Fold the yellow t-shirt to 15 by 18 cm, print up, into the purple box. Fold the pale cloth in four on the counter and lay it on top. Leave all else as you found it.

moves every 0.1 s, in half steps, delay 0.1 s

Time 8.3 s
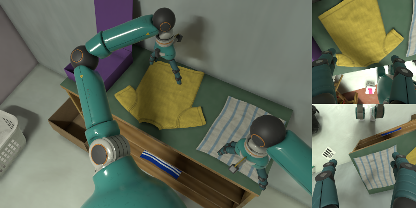C556 R555684310500600501435499576126t500425646i512574647m488574647e598641250 L500684407499600500565500424126t500575645i512426647m488426647e431651394

hold
R501500497 L502500499
R502500495 L505500497 B501501502
R502500490500502500500 L508500494500502500500 B501501504
R503500488500504500500 L512500492500504500500 B502502507
R503500483500504500500 L515500489500504500500 B503502509
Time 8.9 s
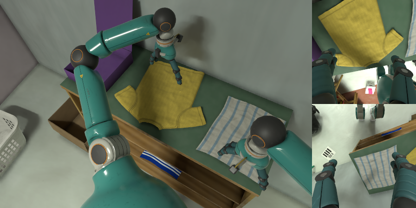C556 R555684309500600501435499576126t500425646i512574647m488574647e598641250 L500684407499600500565500424126t500575645i512426647m488426647e431651395

R506500480500504500500 L520500487500504500500 B503503511
R507500477500504500500 L524500485500504500500 B504504512
R507500471500506500500 L527500482500506500500 B504504514
R507500469500506500500 L531500481500508500500 B505504516
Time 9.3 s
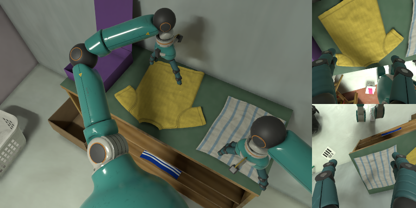C556 R555684309500600501435499576126t500425646i512574647m488574647e600642251 L500684407499600500565500424126t500575645i512426647m488426647e431649396

R510500466500508500500 L534500478500508500500 B505505517
R509500462498508501500 L536500477500506500500 B506506519
R509500460498508501500 L537502478500508500500 B506506520
R509500459500508500500 L539500473499508498500 B506506521
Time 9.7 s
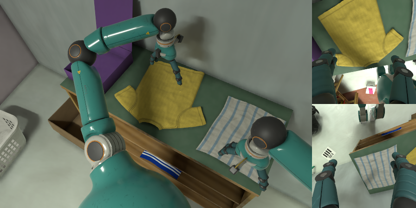C556 R555684309500600500435499576126t500425646i512574647m488574647e603643254 L500684407499600500565501424126t500575645i512426647m488426647e430646397

R512500456500508500500 L543500471500508500500e531482498 B507506522
R512498454500510500500 L543500469500510500500e535480497 B507507523
R511500455500510500500 L544500472500510500500e535482498 B507507524
R510500454500510500500 L544500471500510500500 B507507524
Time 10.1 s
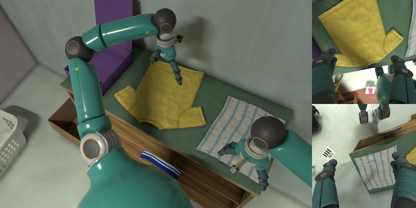C556 R555684309499600501435499576126t500425646i512574647m488574647e605644256 L500684407499600500565501424126t500575645i512426647m488426647e429644398

R512500451498510501500 L546498469500510500500 B508507524
R513500452498510500500 L546500468500510500500 B508507524
R512500452500508500500 L545502471500510498500 B507507524
R511500453500508500500 L543500471500508498500 B507507524
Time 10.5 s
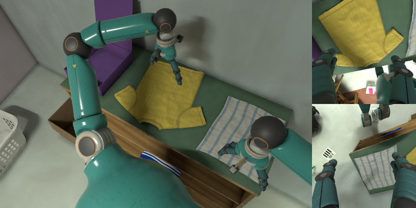C556 R555684309499600501435499576126t500425646i512574647m488574647e607647259 L500684407499600500565501424126t500575645i512426647m488426647e428641399

R509500453500510500500 L543498469500508500500 B507507524
R511500456498510500500 L544500472500510500500e540484495 B507507523
R512500458498508500500 L541502476500510500500 B506506522
R511498460500508500500 L537500475500508500500 B506506520
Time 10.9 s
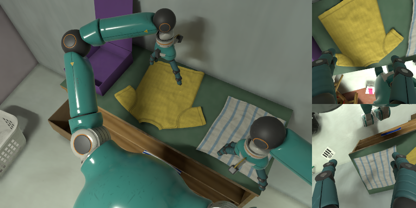C556 R555684309499600501435499576126t500425646i512574647m488574647e608650262 L500684407499600500565501424126t500575645i512426647m488426647e427638400

R509500461500508500500 L535500474498508500500 B506506519
R508500465500508500500 L534500476500506500500 B506505518
R507500469500506500500 L530500481500506500500 B505504517
R508500471500506500500 L529500482500506500500 B504504515
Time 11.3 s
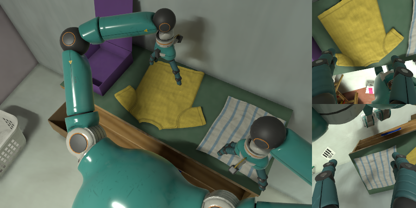C556 R555684309499600501435499576126t500425646i512574647m488574647e609654265 L499684407499600500566501424126t500575645i512426647m488426647e427636400

R506500474 L525500482500506498500 B504504513
R505500478498504500500 L519500487500504498500 B504504511
R505500484498504500500 L516500489500504500500 B503503509
R503500486 L514500491e514492493 B502502507
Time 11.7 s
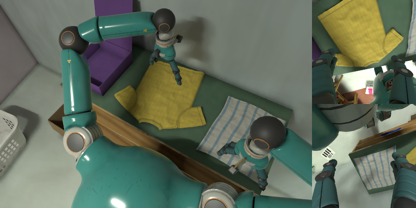C556 R555684309499600501434499576126t500425646i512574647m488574647e609656266 L499684407500600500565500424126t500575645i512426647m488426647e426636401

R504500488500502500500 L510498492 B501501505
R502500494 L506498496 B501501503
hold
hold
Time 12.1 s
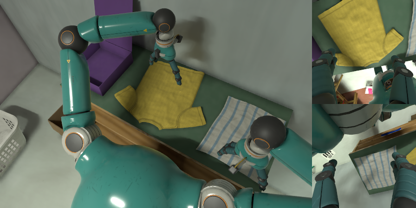C556 R555684309499600501435499576126t500425646i512574647m488574647e608657267 L499684407499600500566500425126t500575645i512426647m488426647e426635400

R500500500
L500500498500502500500
hold
R500500500
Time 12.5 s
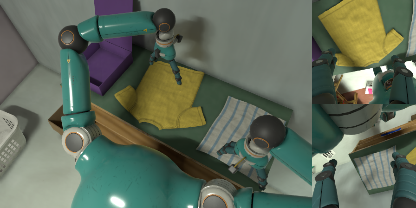C556 R555684309499600501435499576126t500425646i512574647m488574647e608657267 L499684407499600500565500424126t500575645i512426647m488426647e426635400

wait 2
L502500498
L506500496 B501501502
L510500494500502500500 B502502505
L516500492500504500500 B503503508
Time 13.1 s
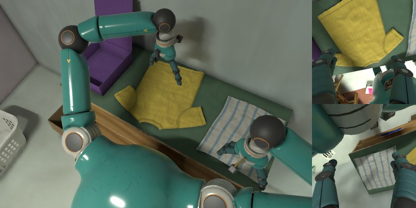C556 R554684310499600501434499575126t500425646i512574647m488574647e608657269 L500684406499600500565500424126t500575645i512426647m488426647e427635400

L522500486500504500500 B503504511
L528500482500506500500 B504505513
L532500478500508500500 B505506516
L534502476500508500500 B506506518
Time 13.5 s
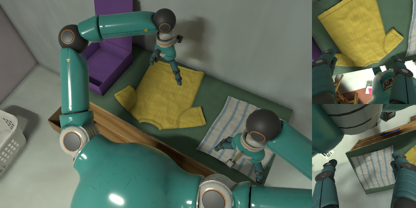C556 R553684315499600501432499573126t500425646i512574647m488574647e608657276 L500684406499600500565500424126t500575645i512426647m488426647e427634401

L539502475500508500500 B507507520
L543500470500508500500 B508508521
L544500468500508500500e541490488 B508508522
L544500469500508500500 B508508523
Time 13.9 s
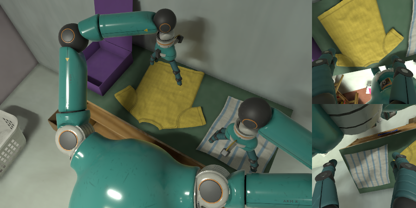C556 R550684323499600500428499569126t500425646i512574647m488574647e607657286 L500684407499600500565501424126t500575645i512426647m488426647e427634401

L545500468500510500500 B507509524
L546500469500510498500 B507509523
L542500471500508498500 B507508522
L542500472500508500500 B507507521
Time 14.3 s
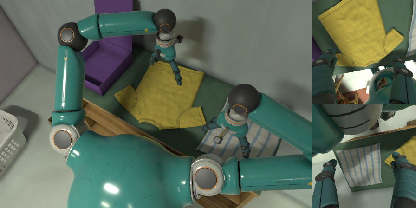C556 R545684334499600500423499564126t500425646i512574647m488574647e605657303 L499684407499600500565500424126t500575645i512426647m488426647e426632401

L541500472500508500500 B507507520
L535500476500508500500 B507507518
L530500479500506500500e529494489 B506506516
L526500483500506500500 B504505514
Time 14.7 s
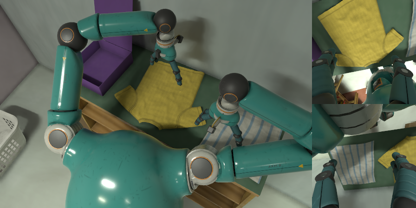C556 R540684342499600500419499559126t500425646i512574647m488574647e602657314 L499684407499600500565501424126t500575645i512426647m488426647e426632400

L522498484 B503504511
L515500487500502500500 B503503508
L510500494500502500500 B502502505
hold
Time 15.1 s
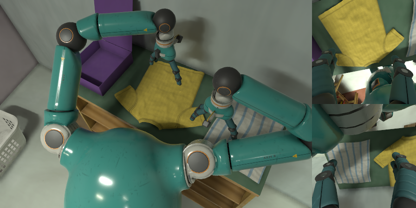C556 R538684346499600500418499557126t500425646i512574647m488574647e601657319 L499684407499600500565501424126t500575645i512426647m488426647e426632400

hold
L500500498
hold
hold
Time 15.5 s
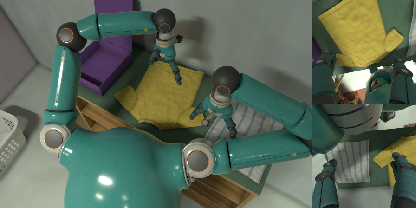C556 R538684346499600500417499556126t500425646i512574647m488574647e601657319 L499684407499600500565501424126t500575645i512426647m488426647e426632400

R494500515t500504500i500496500m500496500 L494500501t500496500i500504500m500504500
R487500530500498500500t500512500i500488500m500488500 L487500501t500488500i500512500m500512500e485508511
R481502543500498498500 L481500504t500488500i500512500m500512500e480514516
R478502548500498498500t500510499i500490499m500490499 L478502507500498500500t500490500i500511500m500511500e476514515
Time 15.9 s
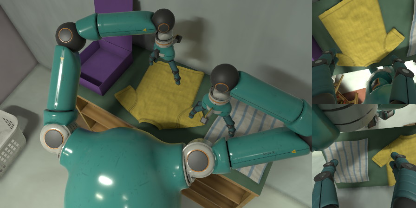C556 R536684350499600500417499556115t500433646i512565647m488565647e600654325 L498684407499600500565501424116t500567646i512434647m488434647e424633402

R477500552500498498500t500507499i500490499m500490499e485486562 L476502507499498498500t500493500i500511500m500511500e473508510
R476500558500496498500t500506500i500489500m500489500 L474502504t500494500i500511500m500511500
R472502563t500506500i500488500m500488500 L472502506500498500500t500495500i500511500m500511500
R471504567502496499500t500506500i500487500m500487500 L470502505500498500500t500494500i500511500m500511500
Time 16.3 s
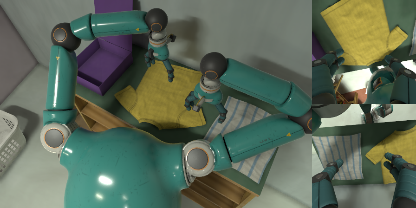C556 R531684362501600500416501554093t500442645i512553647m488553647e595651339 L492685408500600500566500425093t500558646i512448647m488448647e418634403

R469506569502496499500t500508500i500488500m500488500e472482557 L468504505t500493500i500511500m500511500
R469506571502496499500t500508500i500488500m500488500 L468506507499498498500t500492500i500511500m500511500
R468506574502496499500t500509500i500488500m500488500 L466508506t500491500i500512500m500512500e464514512
R467508576500496498500t500509500i500488500m500488500 L466510506498498500500t500491500i500512500m500512500e465524516
